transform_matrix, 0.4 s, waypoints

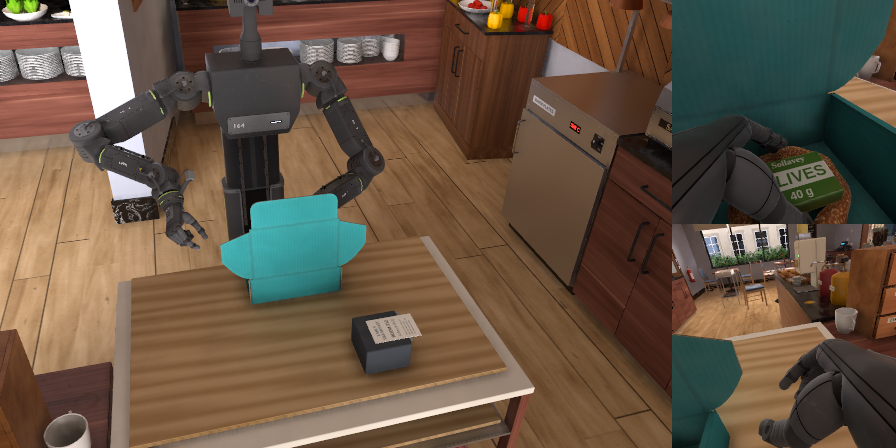R 556 -238 186, 36 63 -69, 87 -49 0, 21, tips 13 16 104, 13 63 105, 5 37 63, -8 34 56, -18 33 50. L 561 -34 53, 4 -64 -76, -100 2 -7, 81, tips 13 9 104, 20 -85 106, 6 -87 105, -8 -34 54, -18 -33 50. Base. Camera 1822 -269 1073, -79 25 -56, 28 96 2
right matrix: 0.336 0.872 0.357 0.556 0.599 -0.490 0.633 -0.238 0.727 0.001 -0.687 0.186; gripper: 0.021; thumb: 0.013 0.016 0.104; index: 0.013 0.063 0.105; middle: 0.005 0.037 0.063; ring: -0.008 0.034 0.056; little: -0.018 0.033 0.050
left matrix: -0.064 -0.997 0.040 0.561 -0.764 0.024 -0.645 -0.034 0.642 -0.072 -0.763 0.053; gripper: 0.081; thumb: 0.013 0.009 0.104; index: 0.020 -0.085 0.106; middle: 0.006 -0.087 0.105; ring: -0.008 -0.034 0.054; little: -0.018 -0.033 0.050
base: 0.000 0.000 0.000

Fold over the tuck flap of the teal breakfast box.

right matrix: 0.190 0.967 0.169 0.518 0.761 -0.254 0.597 -0.093 0.620 0.015 -0.784 0.152; gripper: 0.022; thumb: 0.013 0.015 0.104; index: 0.013 0.064 0.105; ring: -0.008 0.034 0.055; little: -0.017 0.033 0.049
left matrix: -0.074 -0.997 0.033 0.561 -0.709 0.030 -0.704 -0.031 0.701 -0.076 -0.709 0.109; thumb: 0.013 0.010 0.104; index: 0.020 -0.087 0.105; ring: -0.008 -0.034 0.055
